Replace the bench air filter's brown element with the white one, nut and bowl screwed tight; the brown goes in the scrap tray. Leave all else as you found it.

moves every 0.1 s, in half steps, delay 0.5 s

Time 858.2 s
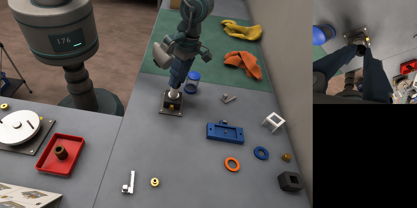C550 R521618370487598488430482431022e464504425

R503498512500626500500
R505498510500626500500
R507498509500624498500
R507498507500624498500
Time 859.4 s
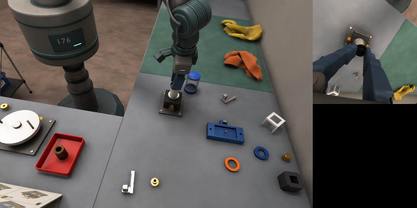C550 R524618375504599517524483595022e459504418

R498496504500498500524
R499494508500490500500
R497494516496454504500
R492496523490412505500
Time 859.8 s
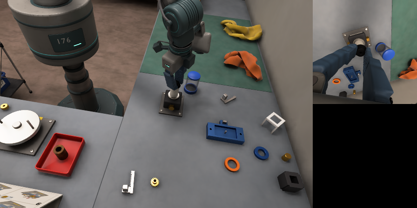C550 R526618375511599513564483575022e458501419

R482500517484388505500
R475506506484382503500
R474506498484384499500
R477508492484384497500
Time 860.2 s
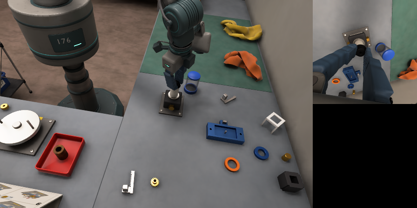C550 R526618376509599513555484582038e459501419

R479508488490384495500
R481508486496384498500
R483508482498384500500
R488508481498384500500
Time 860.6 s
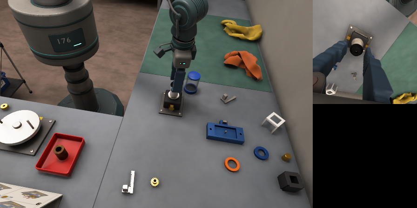C550 R522619378500600505478495597046e460500423

R492508479500384500500
R498506480500384500500
R506504482500384500500
R509500485498392500500
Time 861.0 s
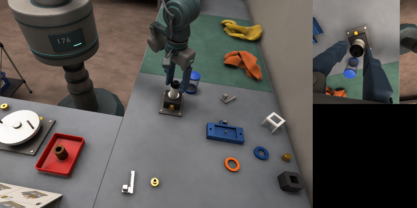C550 R519622375500600500413500550046e459499423

R507498491498430500500
R500496498500472500500
R498496502500496500500
hold
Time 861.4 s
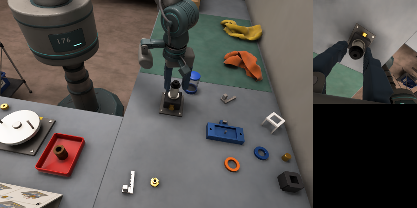C550 R519624371500600500405500470046e459502420

R498498502500500500480
hold
hold
R496496500
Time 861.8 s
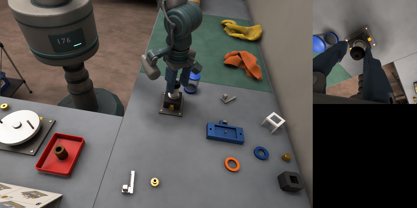C550 R520624369500600500419500442046e460503419

R496496500500510498500
R493496507498550498500
R493496513498594500504
R494496518500620500500
R498496520502624498500
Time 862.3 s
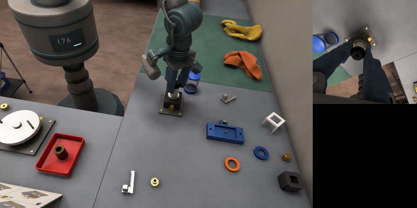C550 R520624370500600500419500442033e460503420

R502496518502624498500
R505496516502624498500
R509496515500624498500
R511496511500624498500
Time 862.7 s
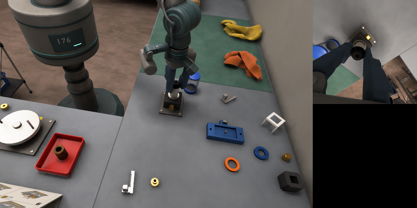C550 R519624371500600499402500482033e460501421

R513496509500626498500
R516496505500626498500
R516496501500624498500
R514496497498624498500
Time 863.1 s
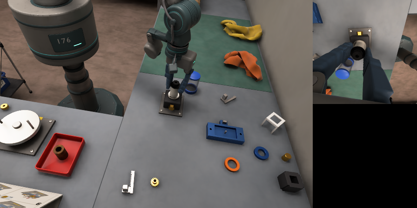C550 R520624375500600499424500565033e461501423

R513496493498624498500
R511496489498624498500
R509496487498624498500
R505496484498626500500
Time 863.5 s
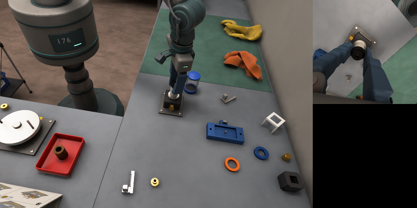C550 R524624377499600500502500600033e463503423

R502496482498626500500
R498496482498624500500
R493496483498624500500
R489496485498624500500
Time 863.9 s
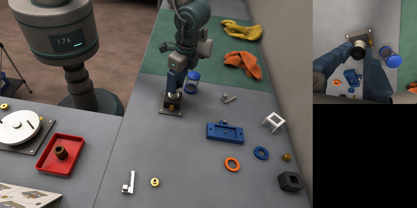C550 R527624375500600500578500563033e464505422

R487496487500624500500
R483496488500624500500
R481496492500624500500
R480496496500624502500
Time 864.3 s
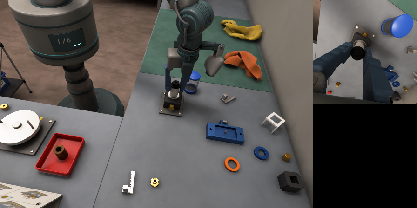C550 R528624371500600500598500479033e464507420

R480496500500624502500
R480496502500616502500
R486496503500576500500
R494496501500532500500
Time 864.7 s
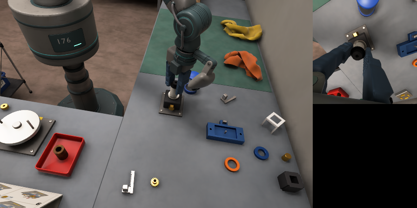C550 R525624368501600500546500411033e462507419

hold
hold
R496496498500500500510
R498496496500492500509
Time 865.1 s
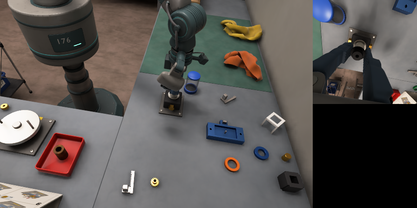C550 R522624368500600500465500406033e461505419

R505496492500450500500
R513496493500404500500
R516498499500380500500
R520496506500376500500
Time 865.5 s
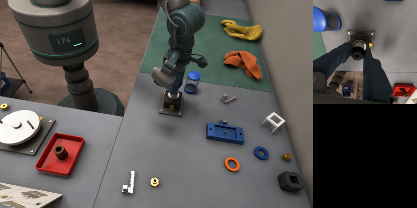C550 R522624368500600500460500409033e461505419

R517496512500376500500
R515496515500376500500
R510498519500376500500
R508498521500374498500
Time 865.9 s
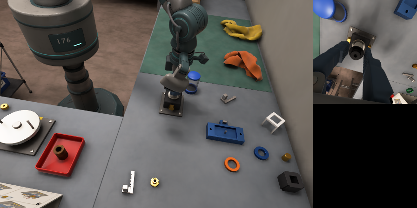C550 R524624367500600500513500401042e462507419

R504496522500374498500
R498496524500376500500
R492496523500376500500
R488498521500376500500
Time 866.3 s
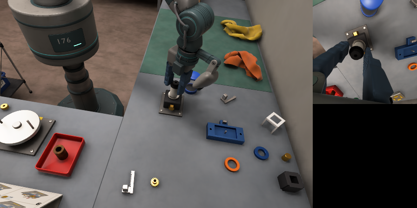C550 R528624369499600500585500447042e464509420

R484496517500376500500
R480496516500376500500
R477496512502376500500
R475496506502376500500
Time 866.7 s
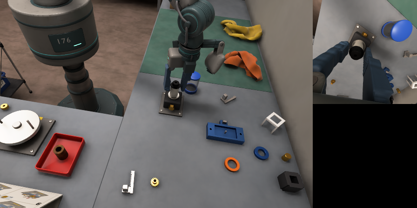C550 R528624374500600499595500532042e464506422

R476498500500376500500
R476498498500376500500
R476498494500376502500
R479496488500376502500
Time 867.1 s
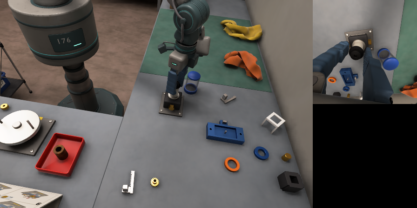C550 R525624377500600500535500594042e463503424

R481496484500374500500
R486496481500374500500
R490496479500376500500
R496498480500376500500
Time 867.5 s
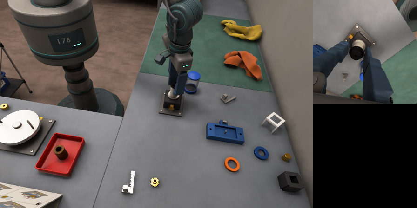C550 R521624377500600500450500587042e461500423

R502498482500376500500
R507498485498384500500
R507496491498424500500
hold
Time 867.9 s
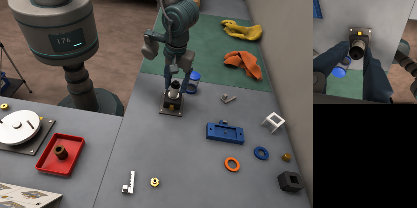C550 R518624373500600500401500516042e459501421

R498496500
R496498502500500498500
hold
hold
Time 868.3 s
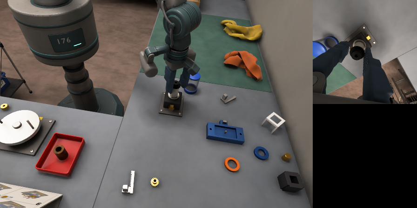C550 R520624370500600500417500444042e460503420

R498496500500502500484
hold
R498496500500500500500
hold
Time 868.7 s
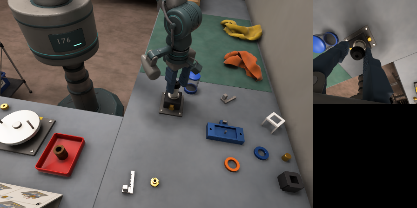C550 R520624370500600500419500442042e460503420

R496496502500508500500
R493498507500550500500
R493498513500594500504
R494498518500618500500
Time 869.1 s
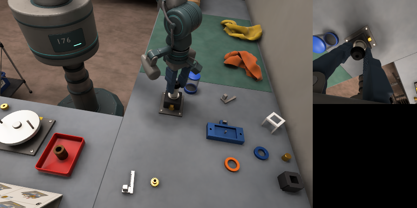C550 R520624370500600500418500442033e460503420

R498498520500624500500
R502498518500624500500
R504498518502624498500
R509498515502624498500
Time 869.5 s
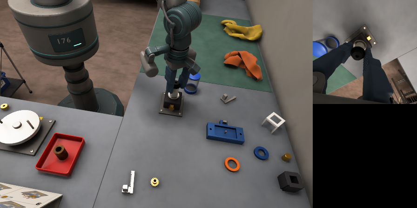C550 R519624371500600500404500472033e460502420

R511498513502624498500
R513498509500624498500
R516498505500626498500
R516496501500626498500
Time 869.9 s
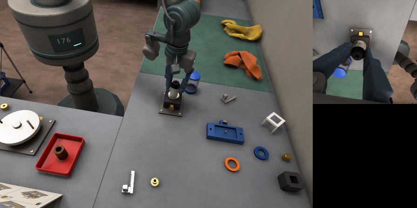C550 R520624375500600499417500556033e460501422

R516496497500624498500
R515496493500624498500
R513496489498624498500
R509496487498624498500
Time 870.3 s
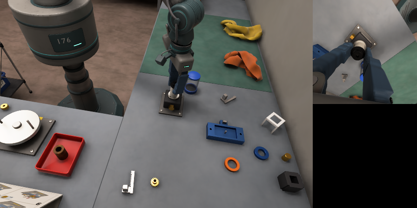C550 R523624376499600500491500600033e462502423

R507496485498624498500
R502496482498624498500
R498496482498624500500
R494496481498624500500
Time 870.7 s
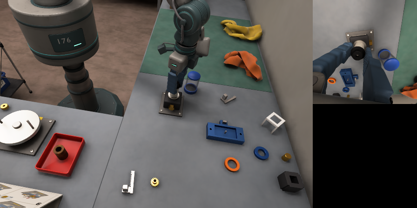C550 R527624375499600500571500570033e464505423

R489496483498624500500
R487496485500624500500
R483496488500624500500
R481496492500624500500
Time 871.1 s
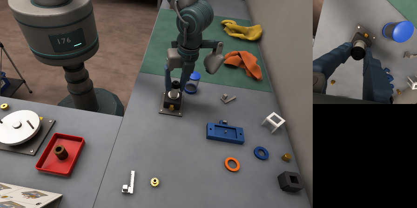C550 R528624372500600500599500490033e464507421

R480496494498624502500
R478496500500624502500
R480496502500616500500
R486496503500576500500
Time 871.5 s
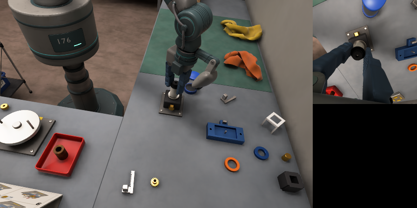C550 R526624369501600500555500417033e463508419

hold
hold
R498496502500500500500
hold
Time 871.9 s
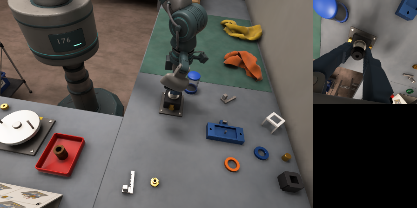C550 R522624368501600500473500404033e461505419

hold
hold
hold
hold
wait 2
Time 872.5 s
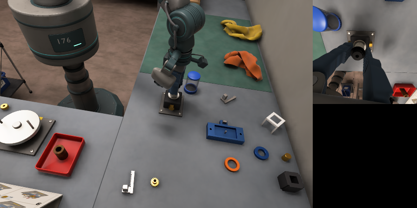C550 R522624368500600500460500408033e461505419

R498496498500500500510
R498496496500492500500
R505496494500452500500
R512498495500406500500
R518498500500380500500
R520496504500376500500
R517496512500376500500
R515496515500376498500
R510496519500374498500
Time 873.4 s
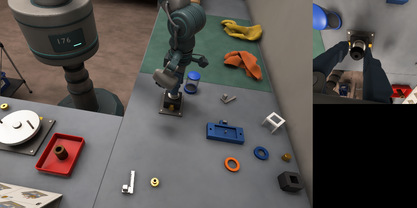C550 R523624367500600500481500402043e462507418

R506496519500374498500
R502498522500376500500
R498498524500376500500
R494498524500376500500
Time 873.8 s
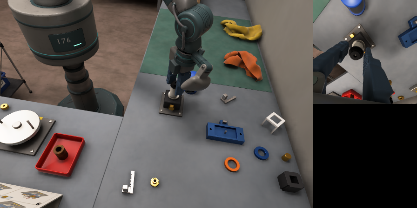C550 R527624368499600500563501422043e464509420

R488496521500376498500
R484496519500376500500
R481496514500376500500
R477498510500376500500
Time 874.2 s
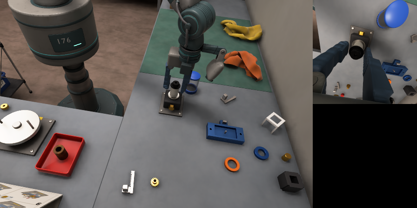C550 R529624372500600500600500500043e465507422

R475496506502376500500
R474496502500376502500
R476498498500376502500
R476498494500374500500
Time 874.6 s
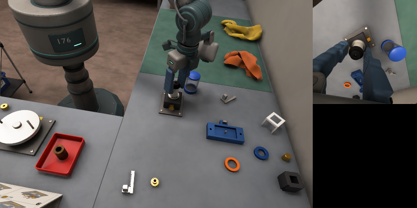C550 R527624376500600499564501577043e464504424

R479496488500374500500
R481496484500376500500
R486496481500376500500
R492498479500376500500
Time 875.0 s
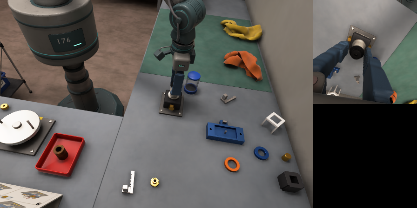C550 R523624377500600499481501598043e461501424

R496498480500376500500
R504496482498376502500
R507496485498384500500
R505498490500424500500
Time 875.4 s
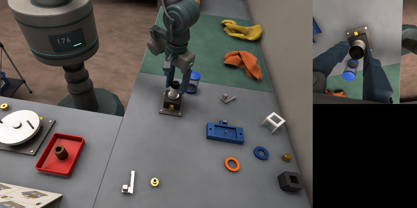C550 R519624375501600500412500548043e460500422

R500498496500470500500
hold
hold
R498496502500500498483
